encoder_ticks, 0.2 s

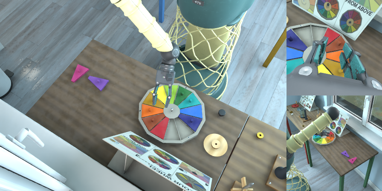R joints 120 9 40 126 25 56 132, 683 79 901, 74 25 -62, 32 -95 0, 44. Torso joints 639. Camera 1171 335 1977, -39 -28 -88, -53 85 -4
3410,2154,2507,3477,2338,2690,3551,44,639

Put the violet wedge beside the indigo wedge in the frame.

3422,2226,2467,3504,2275,2650,3527,47,638
